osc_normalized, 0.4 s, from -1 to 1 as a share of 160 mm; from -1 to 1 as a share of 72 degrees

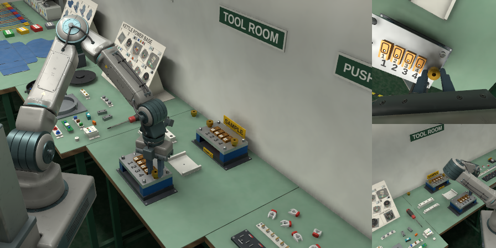R 232 -314 93, 0 0 -100, -27 -96 0, 27. Base. Camera -789 -605 943, 83 15 -53, 18 -98 0

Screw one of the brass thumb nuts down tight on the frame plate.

[0.001, 0.000, 0.000, -0.004, 0.006, -0.388, 1.00, 0.000, 0.000, 0.000]
